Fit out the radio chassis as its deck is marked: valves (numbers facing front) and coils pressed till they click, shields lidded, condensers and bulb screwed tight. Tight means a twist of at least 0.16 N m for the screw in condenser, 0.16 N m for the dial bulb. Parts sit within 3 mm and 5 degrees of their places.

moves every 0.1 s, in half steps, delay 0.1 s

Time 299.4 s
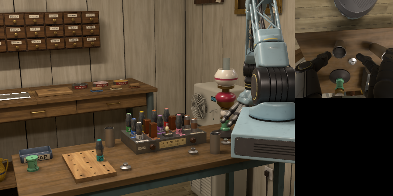C512 R624637702495600499404495472076t500449676i530623659m500549678r470625657e616467647

R500500500
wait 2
R510516505t500502500i500502498m500498500
R521530509t500505500m500495500
R521540509
R510536503t500505500m500495500
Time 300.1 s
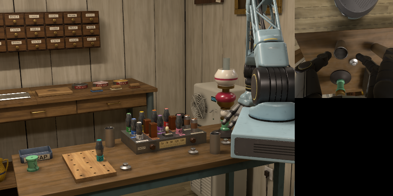C512 R627641703495600498404495472071t500451676i530622659m500546678r470625657e618470651

R502528500t500505500m500495500e501520522
R500520500t500505500m500495500
R500512500t500505500m500495500
Rt500505500m500496500
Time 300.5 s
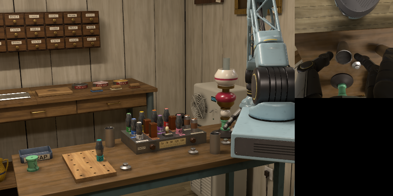C512 R627646703495600498404495472061t500456676i530622659m500540678r470625657e619473654

Rt500505500m500496500
Rt500505500m500496500
Rt500505500m500496500
Rt500505500m500496500
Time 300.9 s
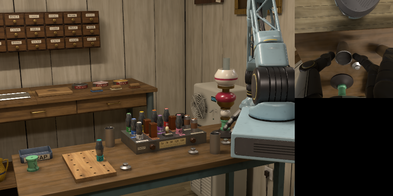C512 R627647703495600499404495472051t500462676i530622659m500536678r470625657e619473654

Rt500505500m500496500
Rt500507498i500502498m500489497r500499501
Rt500524492i500499501m500463486r500494505
Rt500539483i500496504m500443469r500493506
